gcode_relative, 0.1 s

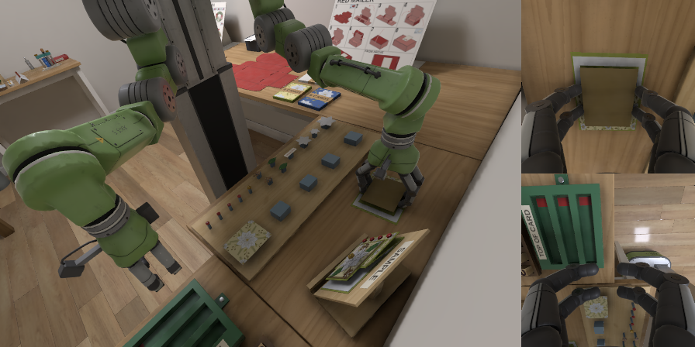R 388 -455 910, 0 3 -100, -100 -1 0, 22, tips 18 -19 131, 18 19 130, -18 19 131, -18 -19 130. L 591 20 821, 0 0 -100, -100 -9 0, 74, tips 18 45 147, 18 -45 147, -18 -45 147, -18 45 147. Base. Camera 731 -429 1312, -60 43 -67, 70 69 -18

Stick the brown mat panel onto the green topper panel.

T1 G91 G1 X0.0 Y0.0 Z0.0 A0.0 B0.0 C0.0 S21.8
T2 G91 G1 X0.0 Y0.0 Z0.0 A0.0 B0.0 C0.0 S77.1
T2 M100 (thumb) 0.0 1.0 0.0
T2 M100 (index) 0.0 -1.1 0.0
T2 M100 (ring) 0.0 1.0 0.0
